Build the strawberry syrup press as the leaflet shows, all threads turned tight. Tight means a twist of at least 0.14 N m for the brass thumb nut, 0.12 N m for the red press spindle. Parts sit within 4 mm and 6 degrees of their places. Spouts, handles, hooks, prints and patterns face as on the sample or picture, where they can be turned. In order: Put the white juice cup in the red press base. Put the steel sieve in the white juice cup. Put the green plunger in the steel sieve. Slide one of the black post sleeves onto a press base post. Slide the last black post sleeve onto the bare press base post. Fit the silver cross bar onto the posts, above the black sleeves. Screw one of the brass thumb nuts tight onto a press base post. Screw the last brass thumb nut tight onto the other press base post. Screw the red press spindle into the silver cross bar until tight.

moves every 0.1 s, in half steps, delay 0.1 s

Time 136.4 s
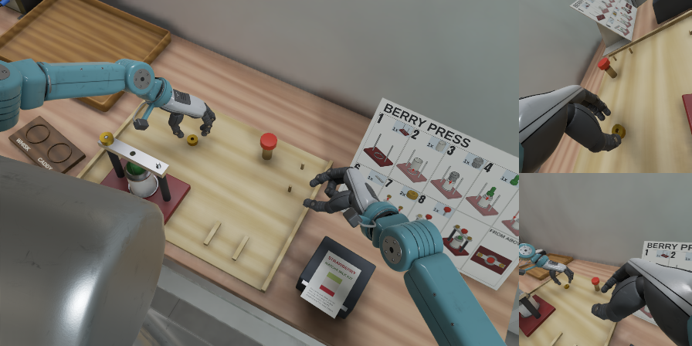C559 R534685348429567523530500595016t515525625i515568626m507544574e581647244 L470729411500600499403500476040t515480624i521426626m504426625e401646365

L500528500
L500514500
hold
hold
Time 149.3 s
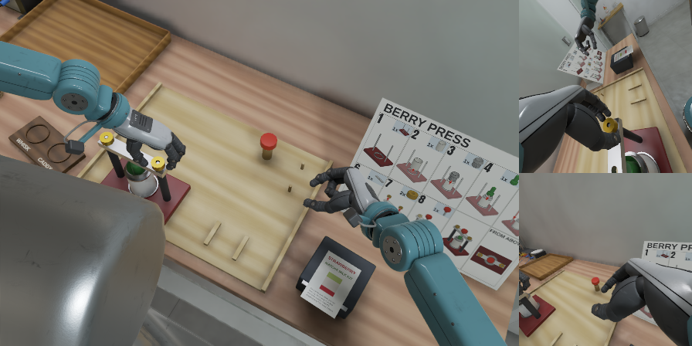C559 R534685348429566523530500595016t515525625i515568626m507544574e581647245 L459696369499600500400499496035t516478624i521429626m505428625e371617362

L501500502500436500500
L501500502500424500500
L502500503502408499500
L504498505502398499500e554532524
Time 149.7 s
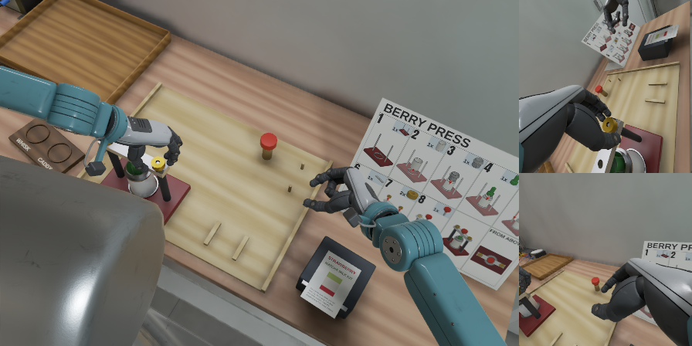C559 R534685348429567523530500595016t515525625i515568626m507544574e581647245 L459696369499600499418499443035t516478624i521429626m505428625e371625361

L502498503502394499500
L502498503502392499500
L501500502501392502500e604536525
L501502502500392503500
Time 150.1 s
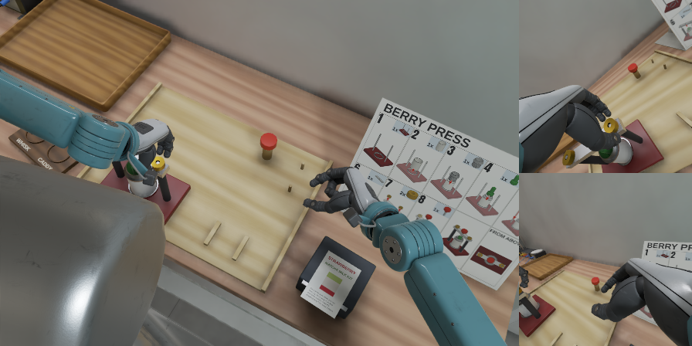C559 R534685348429567523530500595016t515525625i515568626m507544574e581647245 L459696369501600500481500402035t516478624i521429626m505428625e388632367

L500502500500392503500t499499500i500502500m500501500e605516514
L499504498500404503500t499495500i500506500m500505500e591490512
L501500502501422502500e573474509
L500500500501454502500t500495500i500506500m500505500
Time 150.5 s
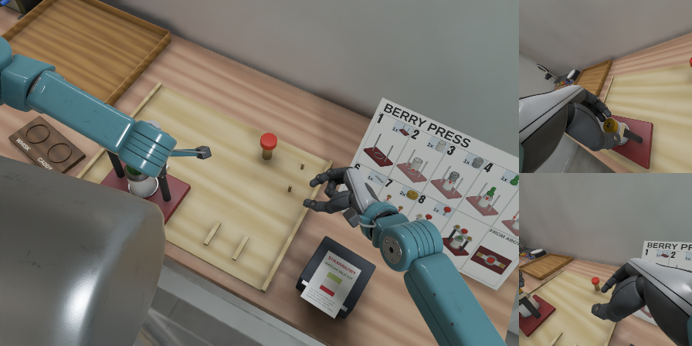C559 R534685348429567523530500595016t515525625i515568626m507544574e581647245 L459696369501600500544500410032t515477624i521431626m505430625e403634369

L500500500498490501500t500495500i500506500m500505500
L500502500498520501500i500506500m500505500
L500500500500542500500t500499500i500502499m499500500
L500500497500562500500t501495498i500504498m500500499e462474504
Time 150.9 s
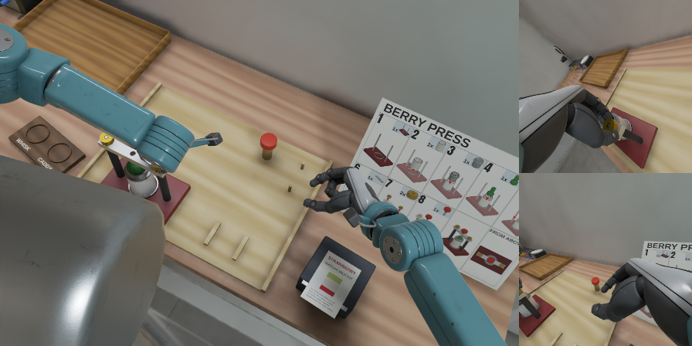C559 R534685348429567523530500595016t515525625i515568626m507544574e581647245 L459696370500600500556500417022t515473625i521436626m505436626e407632369

L500502497500578500500t501490497i500506498m500501499
L499502498500586500500t501488497i499509498m500504499
L499500498500588500500e423470492
L500500500500588500500i499509497
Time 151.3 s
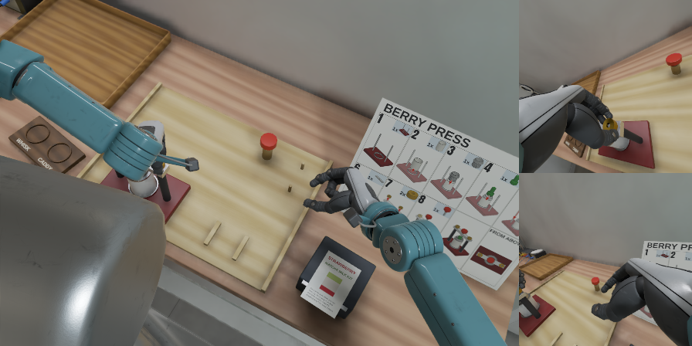C559 R534685348429566523530500595016t515525625i515568626m507544574e581647244 L459696369500600500507500400021t515472624i521436626m504435625e396626369

L500500500499588498500
L499500498499590498500e419472475
L497500500500590500500
L497500500498588501500
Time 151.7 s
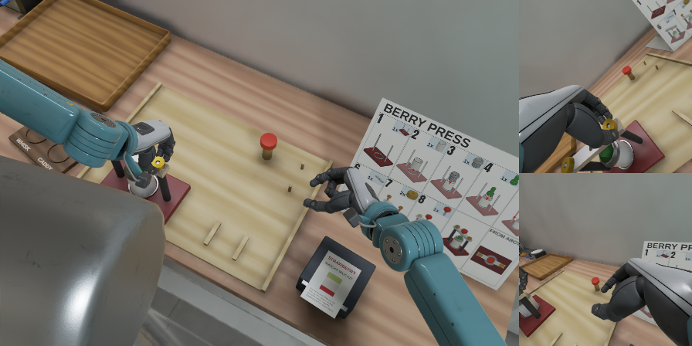C559 R534685348429567523530500595016t515525625i515568626m507544574e581647244 L459696369500600500445500416020t515472624i521437625m504436625e380621366

L497502500497588500500
L497502500499578498500e483472491
L498500501499564498500
L499500498497558500500
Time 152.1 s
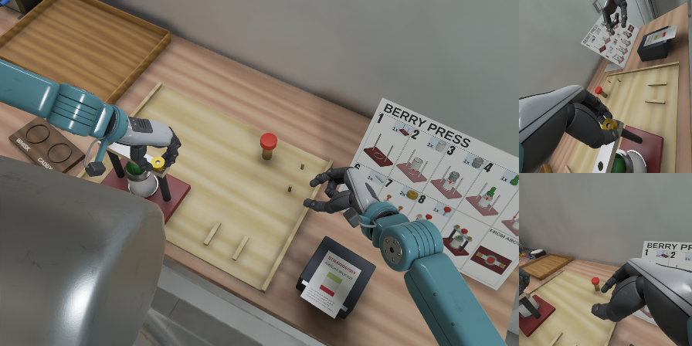C559 R534685348429566523530500595016t515525625i515568626m507544574e581647245 L459696368500600500407500464020t515471624i521437625m504436625e372614362

L500500500500552500500e545440513
L500500503503544500500e529468508
L500500503503538500500
L500500503500538500500
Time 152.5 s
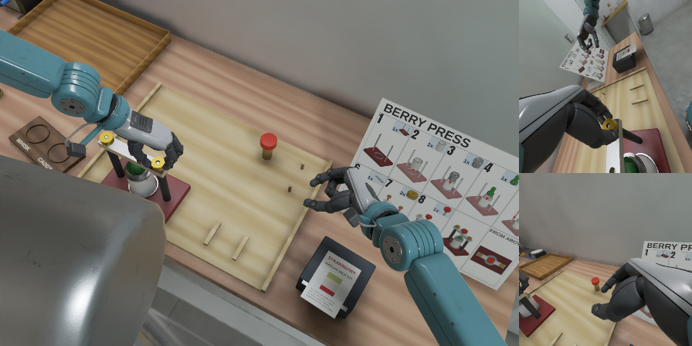C559 R534685348429566523530500595016t515525625i515568626m507544574e581647245 L459696369500600500400500500020t515472624i521437625m504436625e378605364

Re499500498 L500500503498540501500t499489497i500508498e482554499
L500500503498554501500
L498500501500572500500
L498500501499586498500
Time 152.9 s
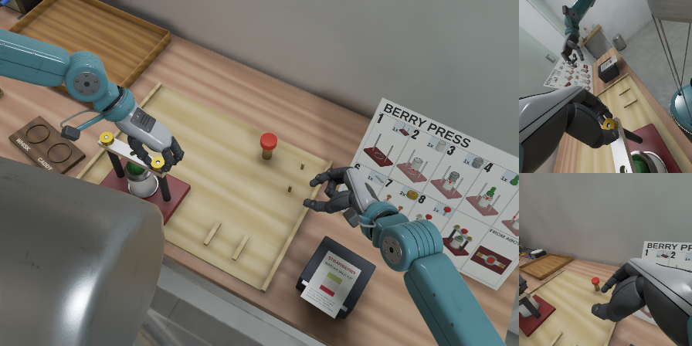C559 R534685348429567523530500595016t515525625i515568626m507544574e581648244 L459696369499600500405499531020t516472624i522436626m504436625e376614364

L500500503499590498500e556524520
L501500502500592500500
L501500502500592500500
L501500502500590500500e578508515
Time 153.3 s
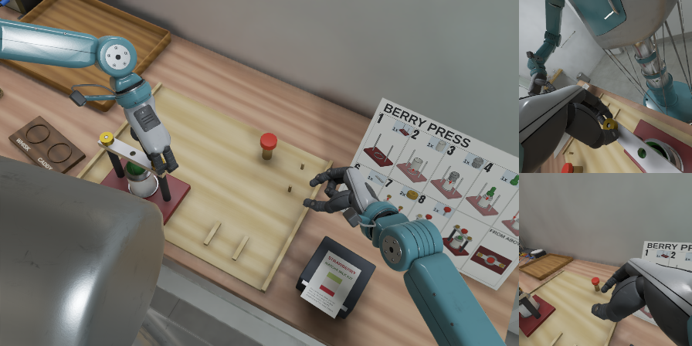C559 R533685348429567523530500595016t515525625i515568626m507544574e581648244 L458696369500600500448500586020t515472624i522437626m504436625e391621369

L501500502500590500500
L501500502501590502500e579500507
L501500502501590502500
L503500500501580502500
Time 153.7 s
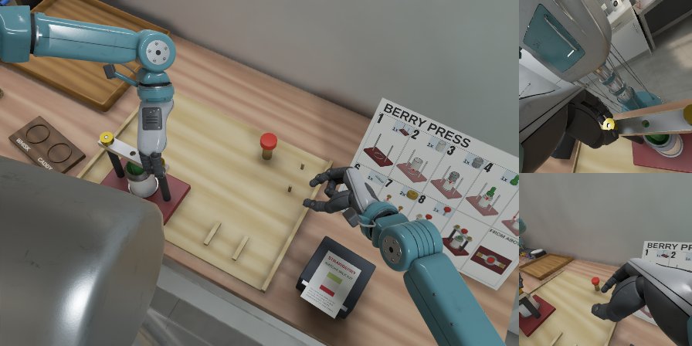C559 R534685348429567523530500595016t515525625i515568626m507544574e581648244 L458696369501600499502500600020t515472624i522437626m504436625e403621371

L503500500501566502500e550498499
L503500500501542502500
L502500499501520502500
hold
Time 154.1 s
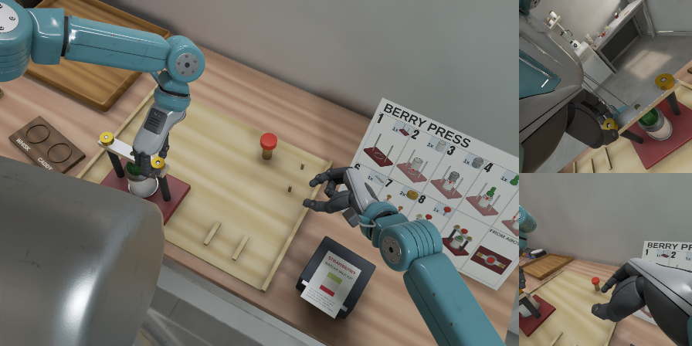C559 R533685348429567523530500595016t515525625i515568626m507544574e581648244 L458696369500600500547500589020t515472624i522437626m504436625e413621370

hold
L502498499500504500500t499493499i499506499
L502496499500502500500t500498500i500501500m500501500
L502496499501480502500t500501500i500499500m500499500
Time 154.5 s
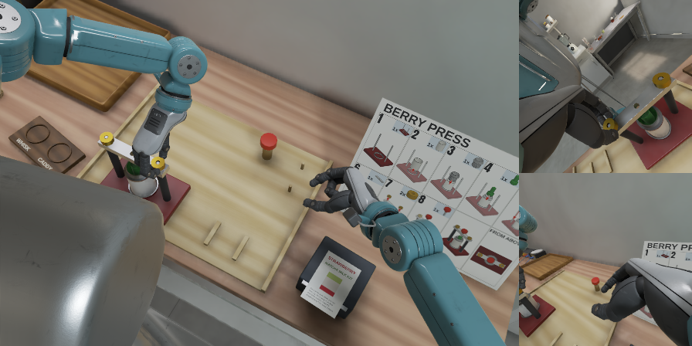C559 R534685348429567523530500595016t515525625i515568626m507544574e581648244 L458696369500600500549500587021t515472624i522437626m504436625e413621370

L502498499501450502500t500501500i500499500m500498500e467498500
L499498498500422500500t500502500i500498500m500497500
L499498498500404500500t500502500i500498500m500497500e426498500
L499500498500394500500t500506500i500493499m500494500
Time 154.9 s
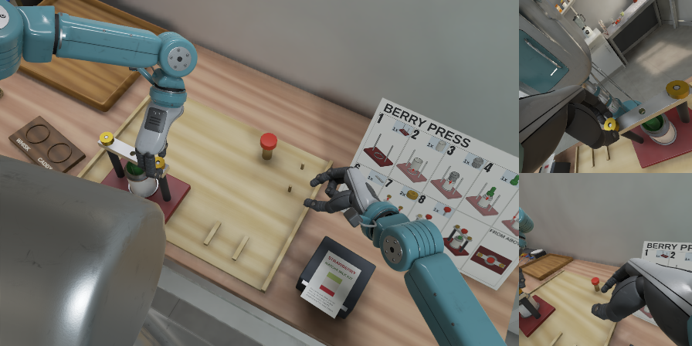C559 R534685348429566523530500595016t515525625i515568626m507544574e581648244 L459696369500600500511500599025t515474625i522434626m504433626e403621371

L500500500500392500500
L500500500500392500500t500503500i499496500e404490481
L499500498500394500500i499499500
L499498498500396500500t500499500e422478475
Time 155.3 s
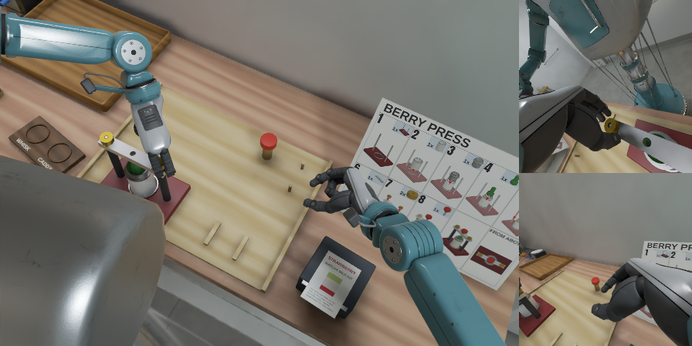C559 R534685348429567523530500595016t515525625i515568626m507544574e581648244 L459696369499600500437499578036t515479625i521428626m504428626e384619367

L500500500500400500500
L503498500500416497500e462462484
L503498498500436497500
L502498499499448498500e493470495
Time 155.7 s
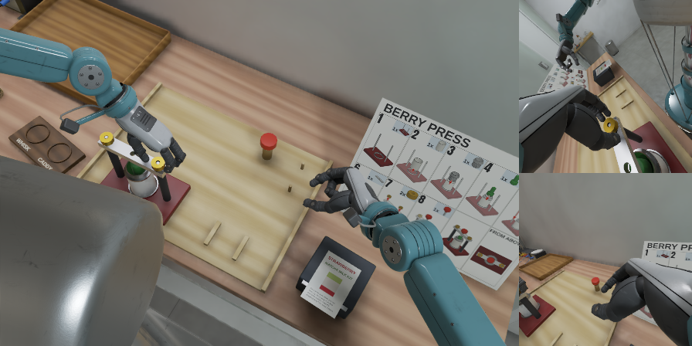C559 R533685348429567523530500595016t515525625i515568626m507544574e581648244 L459696369499600500404499529035t515478625i521428625m504428626e376614364

L502500499499450498500e488492494
L502500499500448500500
L502500499500446500500
L501498502500444500500
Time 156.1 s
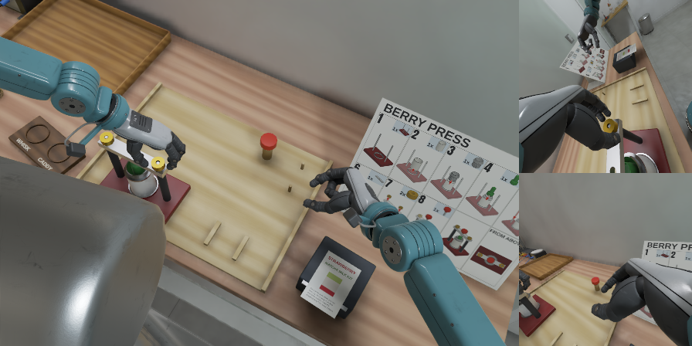C559 R534685348429567523530500595016t515525625i515568626m507544574e581648244 L459696368499600500401499487035t515478625i521428625m504428626e372613362

L500500503500440500500
L501500504500426500500
L502500503500406500500
L502500503502394499500e557536524
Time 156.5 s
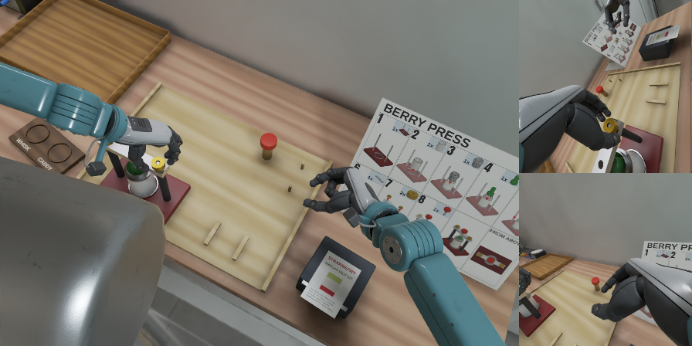C559 R534685348429567523530500595016t515525625i515568626m507544574e581648244 L459696369499600499414499449035t515478625i521428625m504428626e371619362

L502498503502392499500
L502498503502392499500
L501502502501392502500e604534525
L500502500500392503500
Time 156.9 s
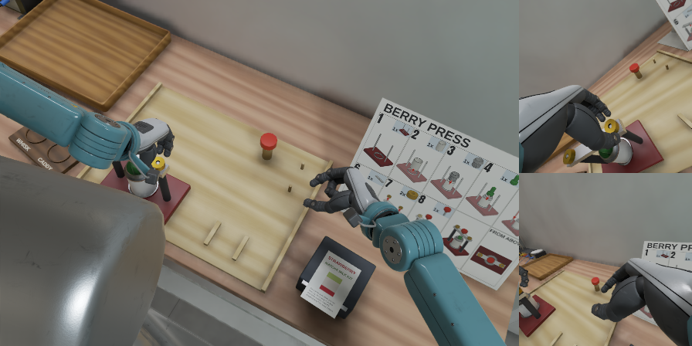C559 R534685348429567523530500595016t515525625i515568626m507544574e581648244 L459695369501600499473500404035t515478625i521428625m504428626e385627367

L500504500500394503500t500497500i500502500m500502500e600518511
L499504498500406503500t500494500i500505500m500506500e586492509
L500502500500426503500e572470507
L500500500501458502500t500495500i500505500m500506500
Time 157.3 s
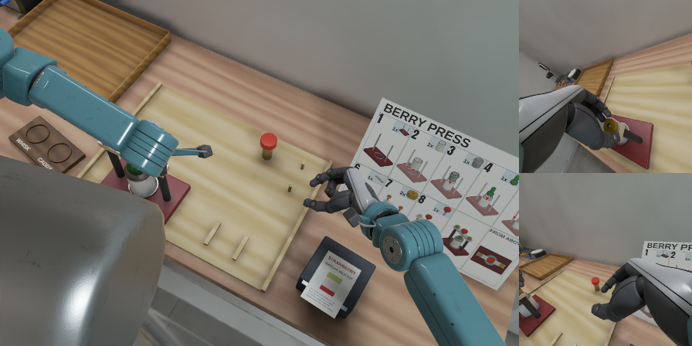C559 R534685348429567523530500595016t515525625i515568626m507544574e581648244 L459696369500600500551500414028t515474625i521431625m504432626e408629370

L500500500500492500500t500495500i500505500m500506500e511484501
L500500500500522500500t500495500i500505500m500506500
L500500500500544500500t500498499i500501499m500501499
L500502500500564500500t500493498i500503499m501502499
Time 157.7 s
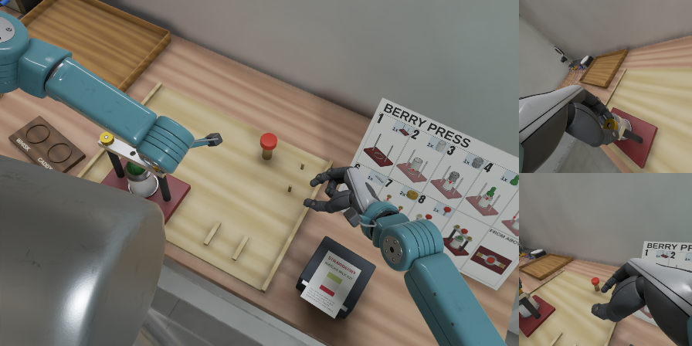C559 R534685348429567523530500595016t515525625i515568626m507544574e581647244 L459696369500600500552500415021t515472625i521435626m504436626e407626370

L500502500498580501500t501488496i500506498m501503498
L499500498500586500500t501487496i500507498
L499500498500588500500t501487496m500505498
L500500500499590498500i499507498
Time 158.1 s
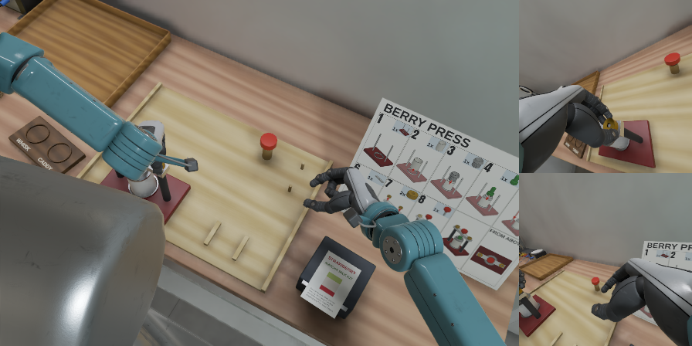C559 R534685348429566523530500595016t515525625i515568626m507544574e581647244 L459696369500600500506500400020t516471624i521436625m504436626e398623370

L500500500499590498500t500488497e413474479
L500500500499588498500
L500500500500588500500
L499500498500590500500e438494473
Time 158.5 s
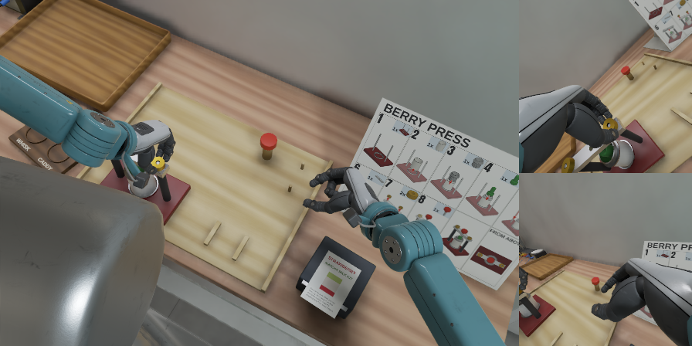C559 R534685348429567523530500595016t515525625i515568626m507544574e581648244 L459696369500600500444500417020t515471624i521436625m504436625e381618366

L499500498499588498500
L500500500499576498500
L500500500499562498500
L500500497500556500500
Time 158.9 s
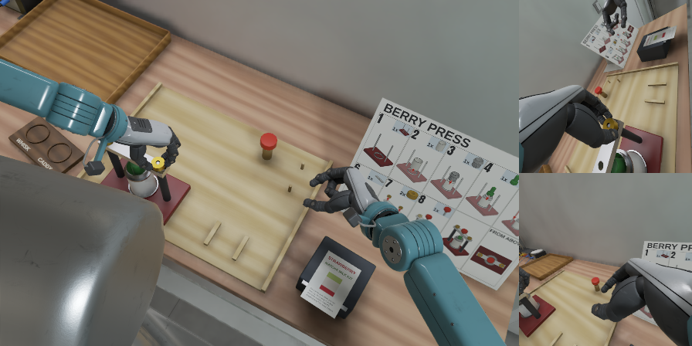C559 R534685348429567523530500595016t515525625i515568626m507544574e581648244 L459696369500600500405500469020t515471624i521436625m504436625e373612363

L500500500500550500500e547436511
L501500502500540500500e532460508
L501500502500534500500
L501500502500534500500
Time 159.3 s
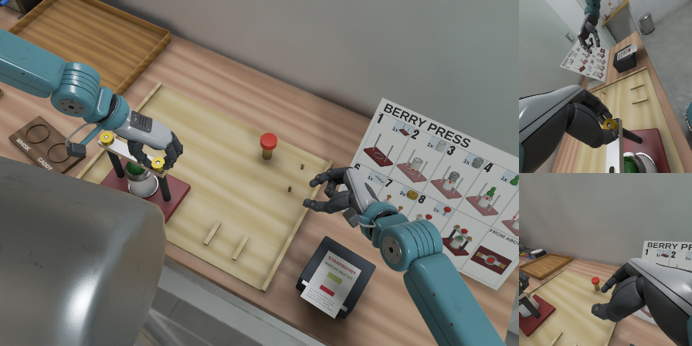C559 R534685348429567523530500595016t515525625i515568626m507544574e581648244 L459696369500600500400500499020t515471624i521436625m504436625e379604364

L500500500500534500500
Re500500500 L502500499500536500500e484550500
L500500500500554500500
L500500500500576500500
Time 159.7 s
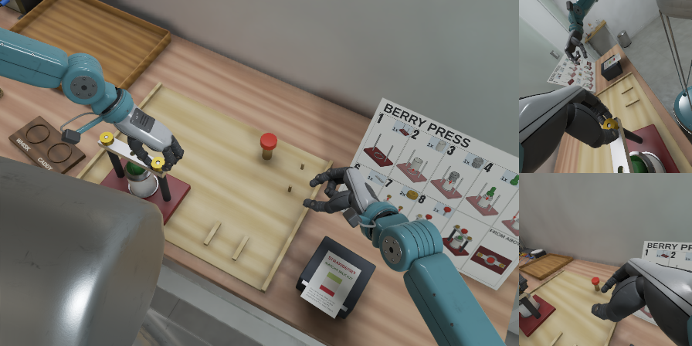C559 R534685348429567523530500595016t515525625i515568626m507544574e581648244 L459696369499600500404499527020t516471624i521436625m504437625e377614364

L500500500499588498500
L500500500499590498500e563522522
L500500500500590500500
L500498500500592500500
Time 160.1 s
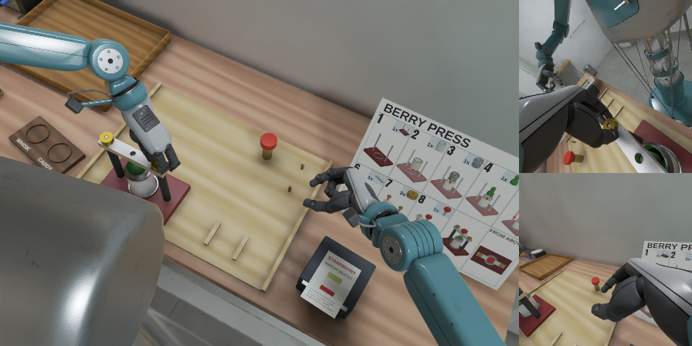C559 R533685348429567523530500595016t515525625i515568626m507544574e581648244 L458696369500600500437500578020t516471624i521436625m504437625e388619368

L500500500498592501500e580512514
L500500500501590502500
L502500499501590502500e582502507
L502500499501590502500
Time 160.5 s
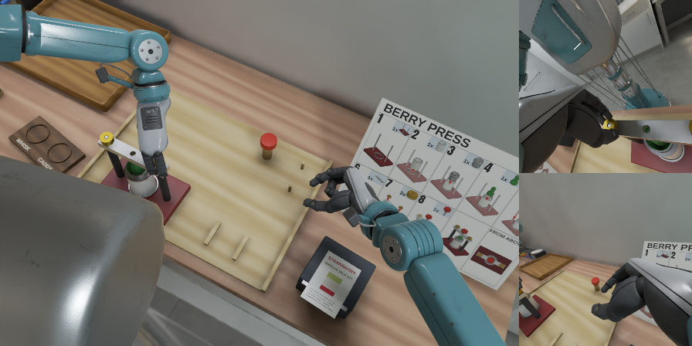C559 R534685348429567523530500595016t515525625i515568626m507544574e581648244 L458696369501600500489500599020t516471624i521436625m504436625e399621370

L500498500500578503500
L500500500498562501500e547498499
L502500499500538500500
hold
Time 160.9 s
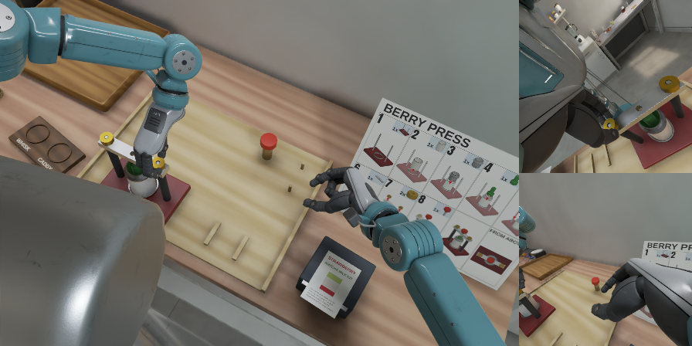C559 R534685348429567523530500595016t515525625i515568626m507544574e581648244 L459696369501600499546500589020t516471624i521436625m504437625e413620370

hold
hold
L502498499500504503500t499493498i500504499m500502499
L502496499t500499500i500501500m500501500
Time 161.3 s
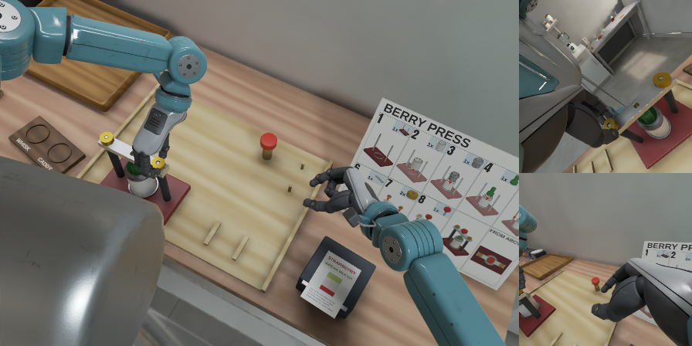C559 R534685348429567523530500595016t515525625i515568626m507544574e581648244 L459696369500600500549500587020t516471624i521436625m504436625e414620370

L500496497500480500500t500501500i500499500m500499500
L499496498500450500500t500502500i500499500m500498500
L499498498500422500500t500502500i500498500m500497500e443502502
L499500498500402500500t500502500i500497500m500497500
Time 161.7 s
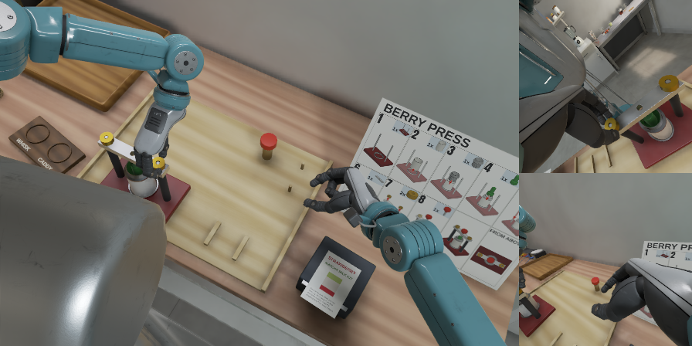C559 R534685348429567523530500595016t515525625i515568626m507544574e581648244 L459696369500600500535500594023t516473625i521434625m504435625e410621371

L499500498500394500500t500505500i500494500m500494500e408496493
L499500498500392500500t499504500i500496500
L499500498500392500500e404488481
L499500498499394498500
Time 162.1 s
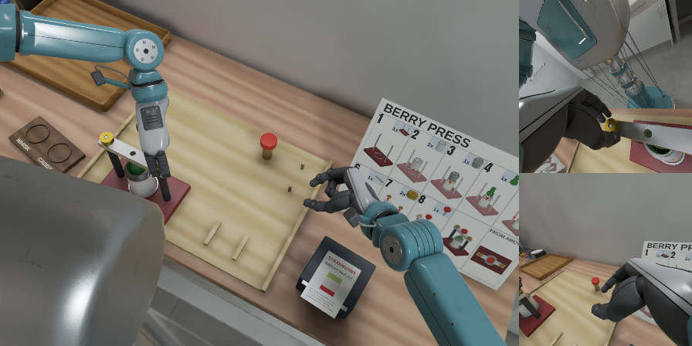C559 R534685348429567523530500595016t515525625i515568626m507544574e581648244 L459696369500600501463499593033t516477625i521429625m504430625e393620369

L500500500499396498500e422478475
L500500500500400500500
L502498499500418500500
L502498499499438498500e484464492
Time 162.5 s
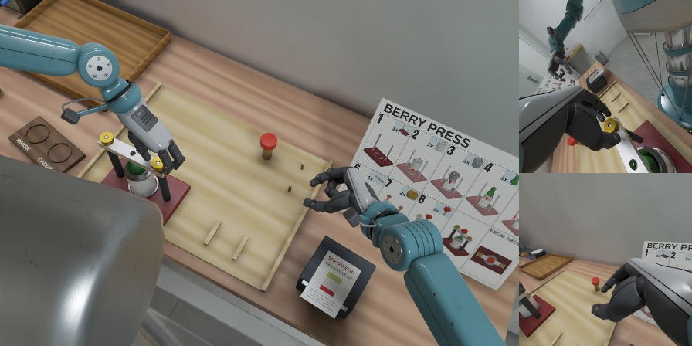C559 R534685348429567523530500595016t515525625i515568626m507544574e581647244 L459696369499600500409499542034t515478625i521429625m504428625e377615365

L503500500499448498500e496466495
L502500499500452500500e492484496
L500500497500452500500
L499500498500448500500
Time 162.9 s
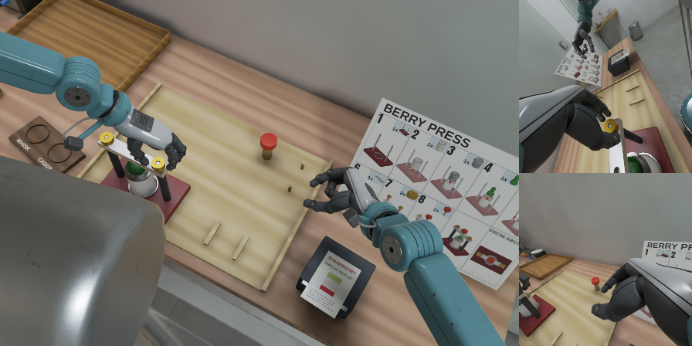C559 R534685348429567523530500595016t515525625i515568626m507544574e581648244 L459696369499600500400499503034t515478625i521429625m504428625e375610363

L500500500500446500500
L502500503500444500500
L502500503500432500500
L501500504500412500500
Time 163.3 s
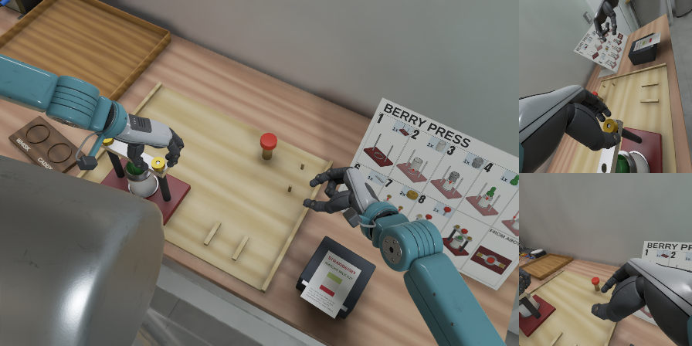C559 R534685348429567523530500595016t515525625i515568626m507544574e581647244 L459696368499600499406499465034t515478625i521429625m504428625e371616362

L501498504502398499500e549536520
L502498503502392499500
L504498502503392500500
L501500502501392502500e602532527
